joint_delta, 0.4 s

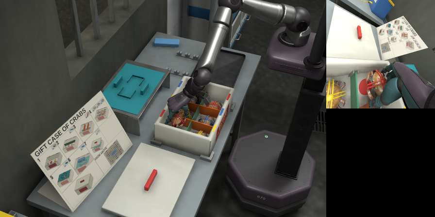R joints -30 71 43 77 77 -35 -107, 445 529 113, 8 -7 -99, 67 75 0, 58, tips 15 -2 125, 15 97 126, 6 45 62, -10 43 56, -22 42 51. Torso joints 825. Base. Camera -12 1779 1429, 28 -67 -69, -92 -39 0

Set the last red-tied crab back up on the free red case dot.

R480578471460411522571485t500506501i500495501m500500500r500500500l500500500 T501 B500500500
